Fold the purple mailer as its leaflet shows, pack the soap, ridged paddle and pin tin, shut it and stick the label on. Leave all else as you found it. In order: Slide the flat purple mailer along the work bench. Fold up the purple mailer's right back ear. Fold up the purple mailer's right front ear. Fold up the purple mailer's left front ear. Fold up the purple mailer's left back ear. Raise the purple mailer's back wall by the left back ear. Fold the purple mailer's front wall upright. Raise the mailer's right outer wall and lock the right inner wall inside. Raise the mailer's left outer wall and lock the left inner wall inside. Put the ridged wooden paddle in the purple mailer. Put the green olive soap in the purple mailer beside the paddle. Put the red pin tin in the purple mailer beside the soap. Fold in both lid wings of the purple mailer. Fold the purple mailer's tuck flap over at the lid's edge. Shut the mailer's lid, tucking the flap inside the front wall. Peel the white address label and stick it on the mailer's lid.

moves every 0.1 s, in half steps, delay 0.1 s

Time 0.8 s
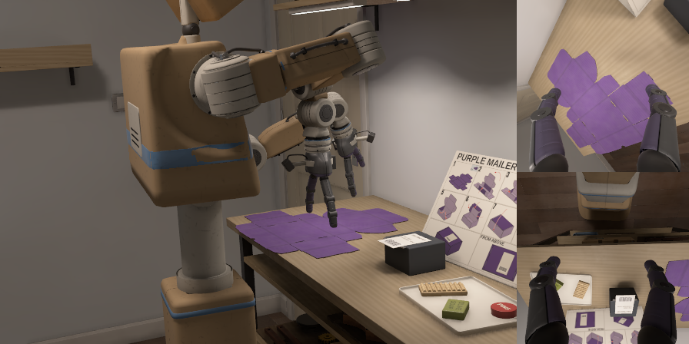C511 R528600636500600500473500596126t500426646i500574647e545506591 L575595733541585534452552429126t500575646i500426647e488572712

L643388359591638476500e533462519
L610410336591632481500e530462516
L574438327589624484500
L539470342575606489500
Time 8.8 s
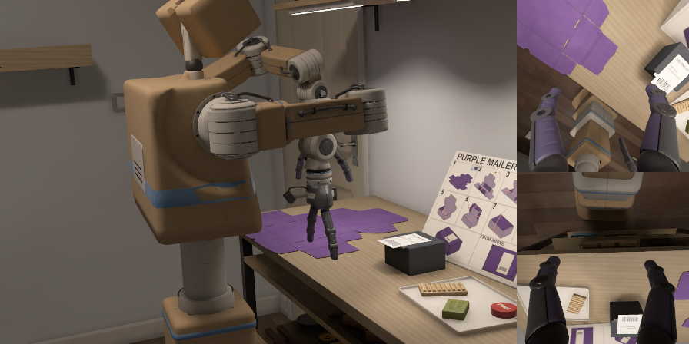C511 R527619638500600500472500596126t500426646i500574647e545537593 L537593709508599515587500451126t500575646i500426647e495510736

B495529503
B494535504
B493540504
B491546504
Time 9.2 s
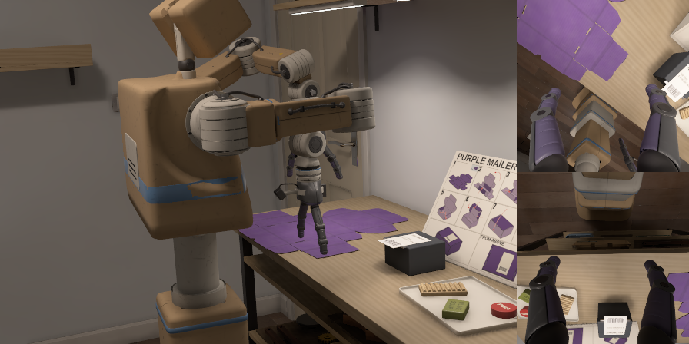C511 R521619651500600500471500596126t500426646i500574647e539537607 L530593722508599515588500452126t500575646i500426647e487510749

B490551505
B490554506
B490557506
B489560507
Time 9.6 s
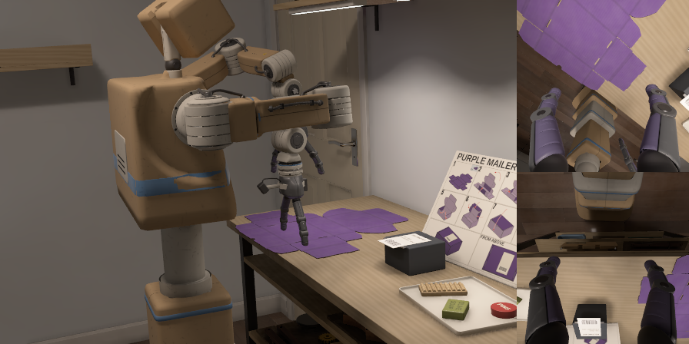C511 R511619671500600500470500595126t500426646i500574647e529537628 L519593743508599515589500454126t500575646i500426647e475510770

B488564507
B488564507
B488564506
B488564506
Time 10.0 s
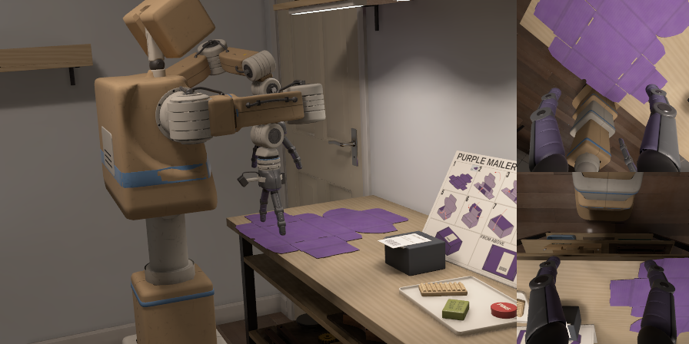C511 R497619697500600500468500595126t500426646i500574647e517537654 L504593769508599515590500455126t500575646i500426647e460510794

B488564507
B488562507
B489560506
B490556506
